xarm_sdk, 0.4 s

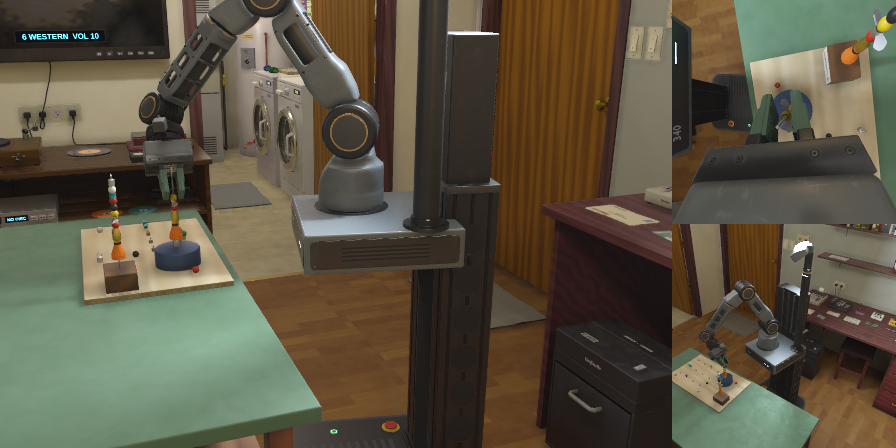R 427 24 171, -13 65 -75, 98 20 0, 19. Base. Camera 289 1415 516, -13 -95 -29, -99 14 0
arm.set_servo_cartesian([426.6, 24.3, 171.2, 179.6, -41.6, 102.0])
arm.set_gripper_position(171)
base.move(0.0, 0.0, 0.0)

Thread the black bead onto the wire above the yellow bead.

arm.set_servo_cartesian([427.3, 21.2, 172.4, 179.6, -41.5, 102.0])
arm.set_gripper_position(242)
